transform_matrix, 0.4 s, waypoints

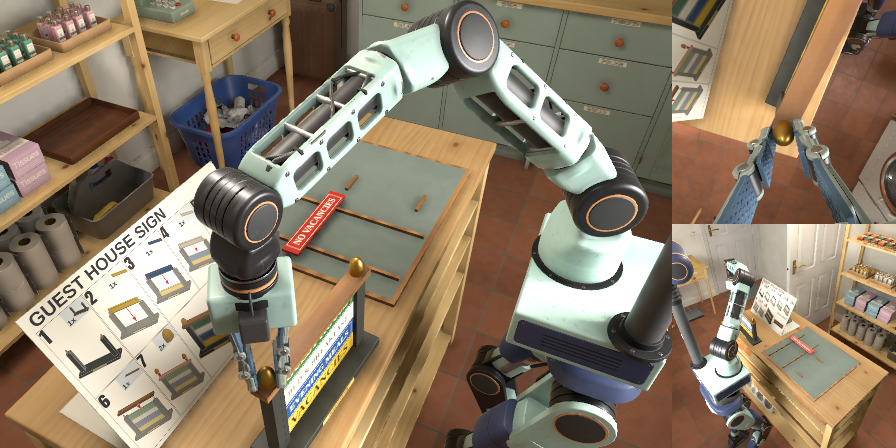R 370 461 219, -1 1 -100, -83 -55 0, 24. Base. Camera 91 802 860, 34 -67 -66, -90 -44 -1
matrix: 0.555 -0.832 -0.008 0.370 -0.832 -0.555 0.013 0.461 -0.015 0.000 -1.000 0.219; gripper: 0.024
base: 0.000 0.000 0.000

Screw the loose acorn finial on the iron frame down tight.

matrix: -0.302 -0.953 -0.006 0.370 -0.953 0.302 0.001 0.458 0.001 0.006 -1.000 0.219; gripper: 0.014
